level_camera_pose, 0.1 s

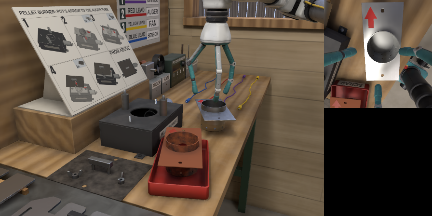R 149 255 831, 0 100 -1, 88 0 -48, 91, tips 0 -53 199, 45 26 199, -45 26 199. Base. Camera 1236, 0 34 94, 100 0 0
R537564458500600499588500452091t500500500i500500500m500500500 B500500500

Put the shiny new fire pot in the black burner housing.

R540564464500600500588500453092
